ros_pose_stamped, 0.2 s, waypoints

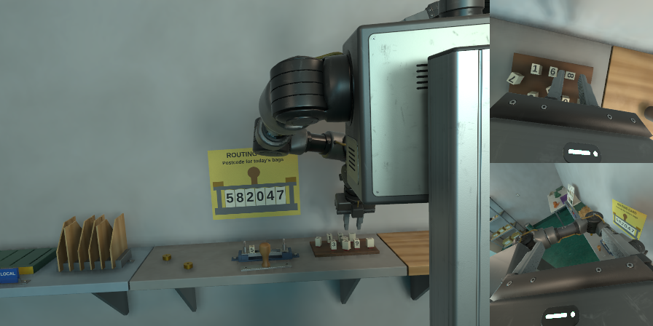R 320 37 589, 7 95 -29, 98 -13 -18, 110. L 590 105 67, 50 2 -87, 5 -100 0, 27. Base. Camera -656 280 451, 98 12 -13, 11 -99 -7
right_pose: {position: {x: 0.3202, y: 0.0365, z: 0.5886}, orientation: {x: -0.637, y: -0.490, z: -0.396, w: 0.444}}
right_gripper: {position: 0.1100}
left_pose: {position: {x: 0.5901, y: 0.1053, z: 0.0673}, orientation: {x: -0.965, y: -0.025, z: -0.259, w: 0.006}}
left_gripper: {position: 0.0271}
base: {forward: 0.0000, left: 0.0000, turn_left: 0.000}

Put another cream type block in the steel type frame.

right_pose: {position: {x: 0.3205, y: 0.0367, z: 0.5884}, orientation: {x: -0.637, y: -0.490, z: -0.396, w: 0.444}}
left_pose: {position: {x: 0.5902, y: 0.1063, z: 0.0579}, orientation: {x: -0.965, y: -0.022, z: -0.260, w: 0.007}}
base: {forward: 0.0004, left: 0.0000, turn_left: 0.000}
